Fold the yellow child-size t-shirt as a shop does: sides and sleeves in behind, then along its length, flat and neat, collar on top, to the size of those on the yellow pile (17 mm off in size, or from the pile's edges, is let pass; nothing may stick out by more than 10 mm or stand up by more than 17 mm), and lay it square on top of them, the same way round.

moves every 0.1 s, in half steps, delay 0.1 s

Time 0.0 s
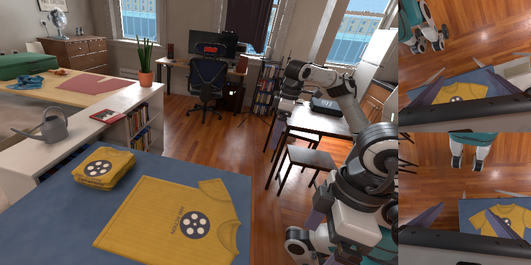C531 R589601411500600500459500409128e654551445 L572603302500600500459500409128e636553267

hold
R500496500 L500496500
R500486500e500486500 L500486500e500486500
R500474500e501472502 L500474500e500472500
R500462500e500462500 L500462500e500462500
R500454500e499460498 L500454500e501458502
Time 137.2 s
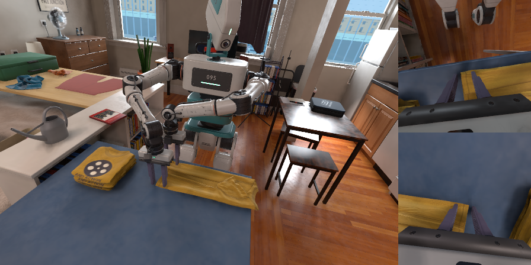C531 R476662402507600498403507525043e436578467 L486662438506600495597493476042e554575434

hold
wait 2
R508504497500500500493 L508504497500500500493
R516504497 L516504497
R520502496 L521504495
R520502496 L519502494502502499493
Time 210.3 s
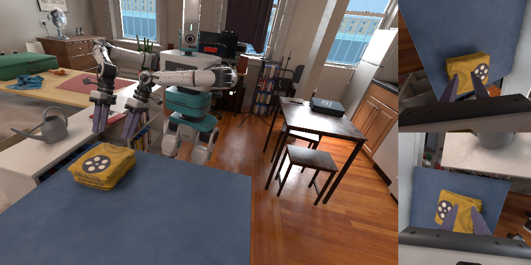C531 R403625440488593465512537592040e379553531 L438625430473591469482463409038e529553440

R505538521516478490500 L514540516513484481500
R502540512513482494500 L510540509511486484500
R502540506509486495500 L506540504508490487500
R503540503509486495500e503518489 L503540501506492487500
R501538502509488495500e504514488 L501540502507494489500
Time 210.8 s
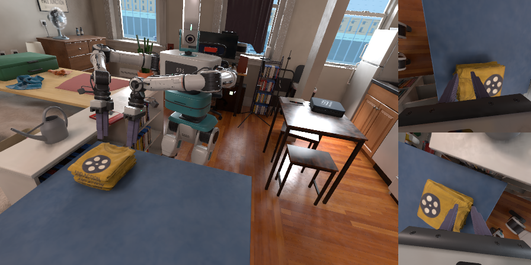C531 R404636443500597475497525597040e378559530 L440636433491596475489474404038e520558443

R500536500 L500536500504496494500
R499532498500498500500 L501530497
R499526498 L501524497
R499518498500500500500 L499520498500500500500
R500514500 L499516498e494502502
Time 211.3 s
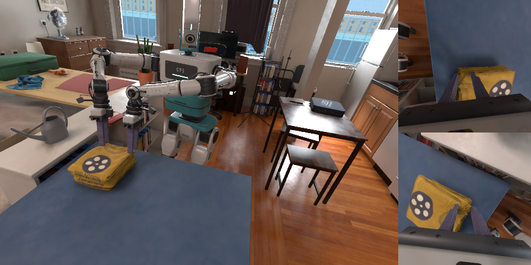C531 R404644443501597477495523597040e378562528 L440644433494597477490477403038e518563443

R500512500 L499510498
R500508500 L500506500
R499506498 L500508500
hold
hold
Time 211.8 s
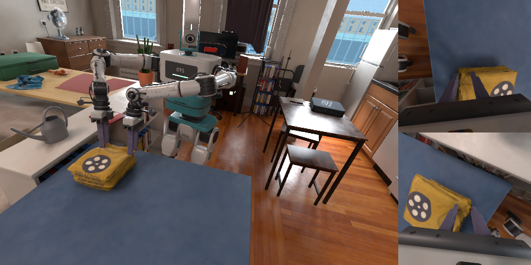C531 R404646443501597476495524597040e379563527 L440645433494597477490477403038e517563443

hold
R500500500497500499500 L499504498494500500500
R500498500494500500500 L499502498489500499500
R499498498492500501500 L499500498487500500500
R499500498494500500500 L499500498488500502500
R499500498496500499500 L499502498492500501500
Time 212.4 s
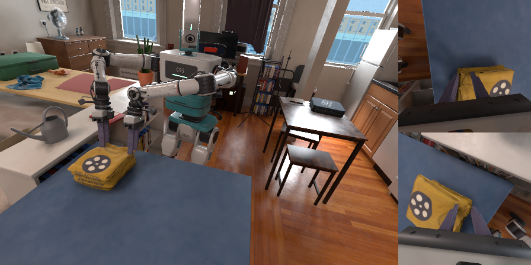C531 R404645443501596471495529596040e377563530 L440645433493595469490469406038e517561444

R500500500 L499502498
hold
hold
hold
R500500500504500499500 L499502498504500501500
R499502498506500500500 L499504498510500499500
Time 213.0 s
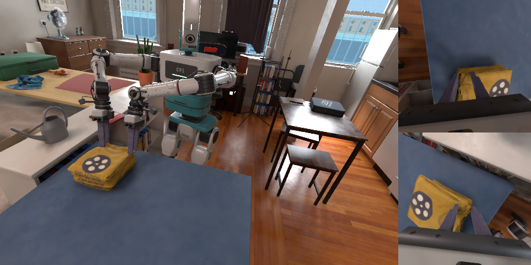C531 R404645443502596471495529596040e377563530 L440645433493595469490469406038e517561444

R499502498509500501500 L499504496515500499500
R499502498509500501500 L499504498513500500500
R500502500 L499504498508498499500
hold
hold
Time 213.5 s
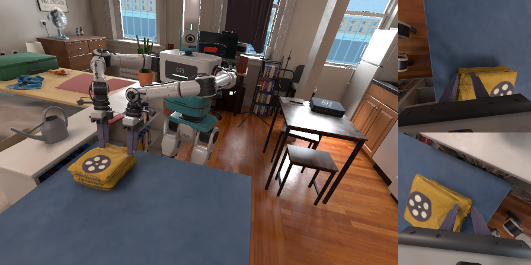C531 R404646443501597477495523597040e379563527 L440645432494597478490478403038e517563443

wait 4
R497502499
hold
hold
R500502500
R500502500500500500493 L499502498500500500493
hold
hold
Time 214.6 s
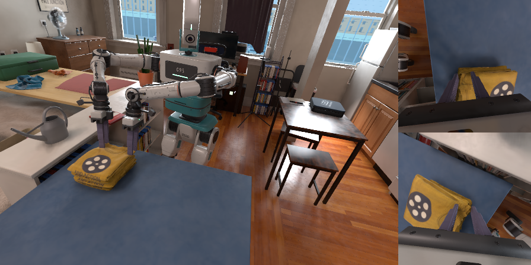C531 R404646443501597476495524597040e379563528 L440645432494598479490478403038e517563443

hold
R498504501502500499493
L499502498497500499500
R500502500500500500497
L500502500500500500493
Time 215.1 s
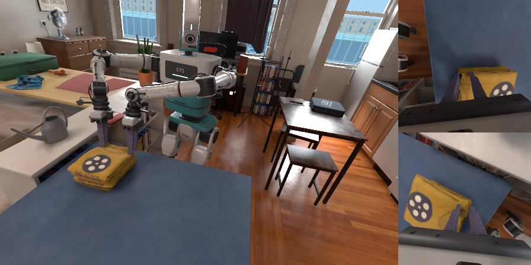C531 R404646442501597476495524597024e379563528 L440645432494597478490477403031e517563443

hold
hold
hold
L500502500
R500504500
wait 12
R499504503 L500502500
hold
R499500504 L501500502
R500498506 L500496506
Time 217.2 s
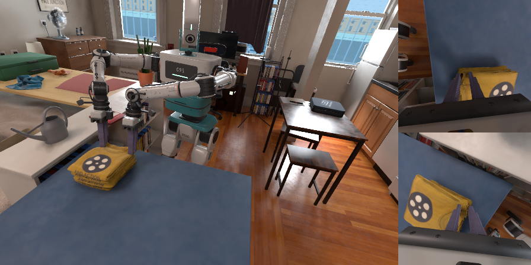C531 R404646443501597476495524597024e378563528 L440645433494597478490477403024e517563443

R500490506 L501488508
R500478506 L500478506
R499466503498504501500e499480504 L499468503499502503500
R499458496496508501500e501474504 L497458499496504506500
R498450488496510501500e504474501 L495450491494506508500
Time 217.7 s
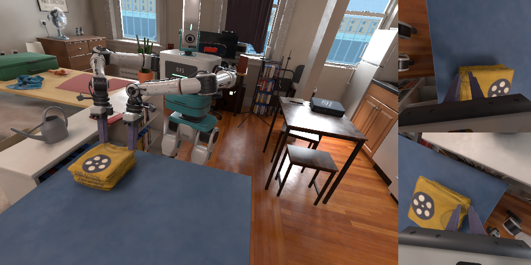C531 R404639444500597475497525597024e378559530 L440638434492597477489476404024e519559443

R496446480494512502500e508472497 L492448484493508511500
R493450473493514504500e510476492 L488450477494510513500
R494458468491516505500 L486456471492510513500
R494464462489516506500 L485464467492512513500
R490468457489514506500 L483470463492512513500e523492494
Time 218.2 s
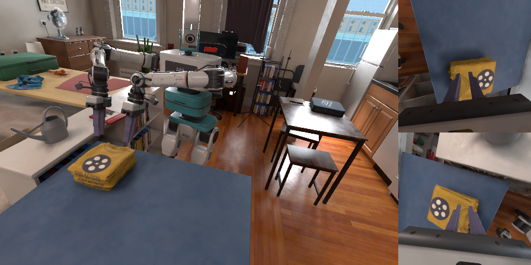C531 R402626436493595468509532594024e380554527 L437626427478593471484468407024e526554441

R491476461493512504500 L483476463494508513500e518494496
R491482467495510504500 L485484467495506510500
R494488477495506504500 L490490476496504508500
R497494484496504501500 L494494487
L496498495498502501500
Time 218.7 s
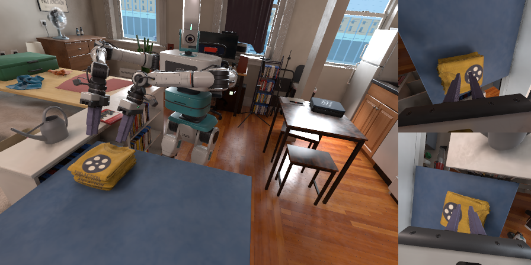C531 R400621428487593464516537591024e384552523 L433621420469590469482463409024e529554440

L497500499500502500500
hold
hold
hold
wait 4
R501494504500500500540 L502496506500500500540
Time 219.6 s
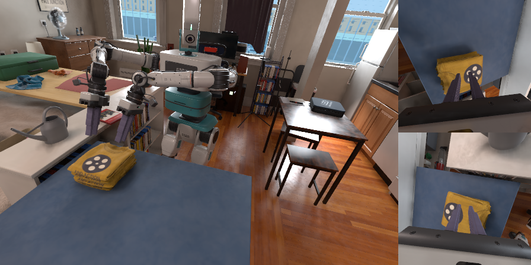C531 R400622428487593464516537591024e384553523 L433621420469590469481463409024e529554440

R501490510500500500540 L504492511500500500540
R504482520502500499540 L508482518502500499540
R506476530503500501540 L511476528502500499540
R508468542503500501540e489474529 L515470539502500499540
R509466552504500499527e485472537 L519466551504500499538
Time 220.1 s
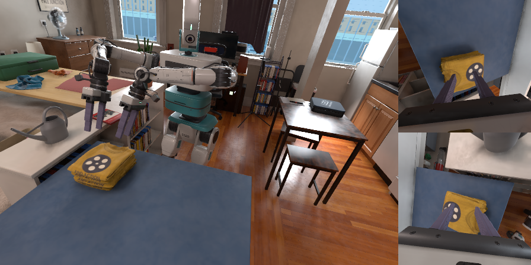C531 R401616435487593465516536592064e382549528 L436616426469590470481464409070e532551441

R510466560506500498500 L522464558506500498500
R509470564506500498500 L525470561506500498500
R510474566505498496500 L525474563505500496500e509474508
R512476566507498496500 L527478563505498496500e508470510
R511480564507500496500 L526482559507498496500
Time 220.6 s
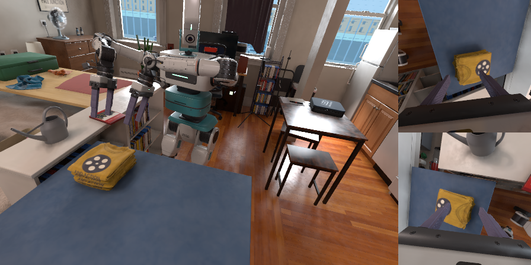C531 R404608452489595469516532593090e377544540 L443608443471592474481468407090e535543442

R511486558507500496500 L524484553507500496500
R507490546 L519490544505500496500
R506494536504500499500e495492523 L516494535503500497500
R504496526504500499500 L512498523
R503498516 L507498515
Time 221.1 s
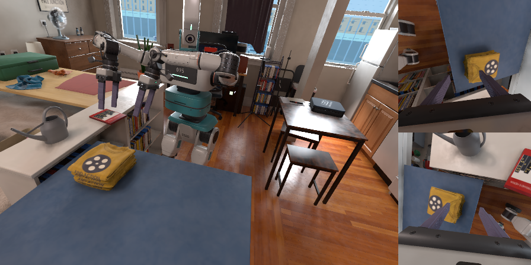C531 R406605464491596473517528594090e375543548 L448605454474594477480472406090e536540443

hold
hold
hold
hold
hold
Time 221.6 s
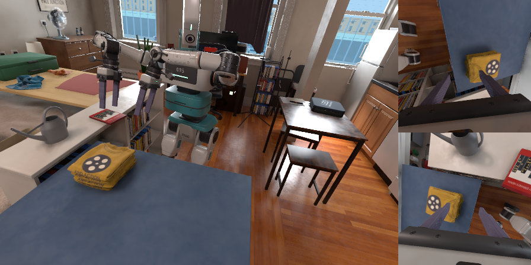C531 R406605465492596473517528595090e374543548 L448605454474594477480472406090e536540443

hold
hold
hold
hold
hold
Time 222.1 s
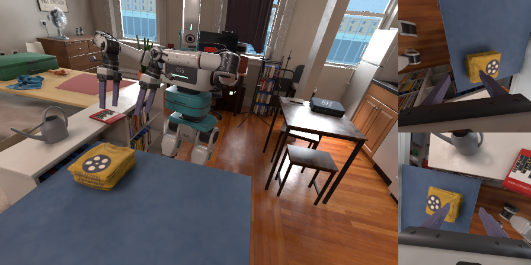C531 R406605465492596473517528595090e374543548 L448605454474594477480472406090e536540443

done
